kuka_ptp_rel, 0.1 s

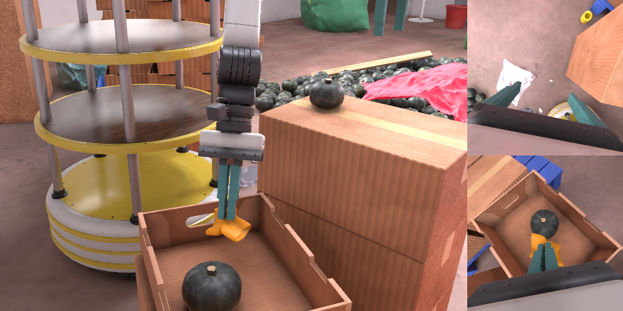R joints -19 104 -44 72 72 10 15, 657 -268 467, 23 -36 -91, -84 -54 0, 5. L joints 29 58 -4 87 -9 31 -23, 582 441 700, 0 0 -100, 0 -100 0, 110. Camera 1145 -771 898, -62 66 -41, 73 69 0

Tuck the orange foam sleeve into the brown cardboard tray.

R: PTP_REL {A1 0.41, A2 3.76, A3 -2.67, A4 -4.02, A5 -0.65, A6 1.43, A7 4.32}
R: GRIP(6.6)
